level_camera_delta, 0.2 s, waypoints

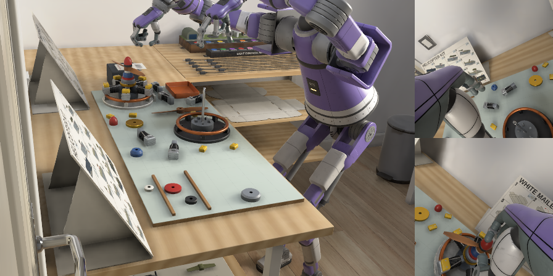R -190 461 1699, 0 100 -1, -88 0 -47, 12, tips 17 28 107, 18 66 108, 7 44 74, -10 40 66. L 45 365 1461, 0 100 0, 79 0 61, 96, tips 15 11 123, 24 -102 125, 6 -105 125, -10 -40 66. Base. Camera 675, 2 43 90, 100 -6 0

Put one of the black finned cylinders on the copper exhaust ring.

R500500500t500500500i500500500m500500500r500500500 L496515520500509500482t500489501i500512500m500512500r500500500 B500500500
